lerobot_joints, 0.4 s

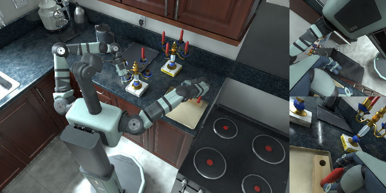R joints 117 38 -11 53 -53 -46 -26, 567 -392 85, -15 21 -97, 81 58 0, 41, tips 13 12 104, 20 65 105, 5 66 105, -8 34 55. L joints 145 17 52 99 1 -69 -91, 360 -12 273, 0 -1 -100, 68 73 0, 44, tips 13 -11 105, 20 -68 105, 5 -67 105, -8 -34 55. Torso joints 766. Base. Camera -417 -447 1212, 58 21 -78, 33 -94 -1
{"right_j1.pos": 116.6, "right_j2.pos": 37.6, "right_j3.pos": -11.3, "right_j4.pos": 53.4, "right_j5.pos": -53.3, "right_j6.pos": -45.8, "right_j7.pos": -26.0, "right_grip.pos": 50, "right_thumb_x.pos": 12.6, "right_thumb_y.pos": 12.4, "right_thumb_z.pos": 104.5, "right_index_x.pos": 20.4, "right_index_y.pos": 65.3, "right_index_z.pos": 105.5, "right_middle_x.pos": 5.5, "right_middle_y.pos": 65.7, "right_middle_z.pos": 105.3, "right_ring_x.pos": -8.1, "right_ring_y.pos": 33.6, "right_ring_z.pos": 55.4, "left_j1.pos": 144.7, "left_j2.pos": 17.4, "left_j3.pos": 52.0, "left_j4.pos": 99.2, "left_j5.pos": 0.5, "left_j6.pos": -68.8, "left_j7.pos": -91.2, "left_grip.pos": 55, "left_thumb_x.pos": 12.7, "left_thumb_y.pos": -10.7, "left_thumb_z.pos": 104.7, "left_index_x.pos": 19.6, "left_index_y.pos": -67.7, "left_index_z.pos": 105.2, "left_middle_x.pos": 5.0, "left_middle_y.pos": -67.5, "left_middle_z.pos": 105.4, "left_ring_x.pos": -8.3, "left_ring_y.pos": -33.6, "left_ring_z.pos": 55.4, "t1.pos": 766.3, "forward.pos": 0.0, "left.pos": 0.0, "turn_left.pos": 0.0}

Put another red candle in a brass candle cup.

{"right_j1.pos": 116.4, "right_j2.pos": 37.7, "right_j3.pos": -11.1, "right_j4.pos": 53.2, "right_j5.pos": -53.3, "right_j6.pos": -45.9, "right_j7.pos": -26.1, "right_grip.pos": 37, "right_thumb_x.pos": 12.6, "right_thumb_y.pos": 18.4, "right_thumb_z.pos": 104.5, "right_index_x.pos": 20.4, "right_index_y.pos": 60.1, "right_index_z.pos": 105.5, "right_middle_x.pos": 5.5, "right_middle_y.pos": 60.5, "right_middle_z.pos": 105.3, "right_ring_x.pos": -8.2, "right_ring_y.pos": 33.6, "right_ring_z.pos": 55.5, "left_j1.pos": 144.7, "left_j2.pos": 17.4, "left_j3.pos": 51.9, "left_j4.pos": 99.2, "left_j5.pos": 0.5, "left_j6.pos": -68.8, "left_j7.pos": -91.2, "left_grip.pos": 55, "left_thumb_x.pos": 12.5, "left_thumb_y.pos": -10.5, "left_thumb_z.pos": 104.7, "left_index_x.pos": 19.4, "left_index_y.pos": -67.8, "left_index_z.pos": 105.0, "left_middle_x.pos": 4.8, "left_middle_y.pos": -68.4, "left_middle_z.pos": 105.4, "left_ring_x.pos": -8.2, "left_ring_y.pos": -33.6, "left_ring_z.pos": 54.9, "t1.pos": 766.3, "forward.pos": 0.1, "left.pos": 0.1, "turn_left.pos": 0.0}
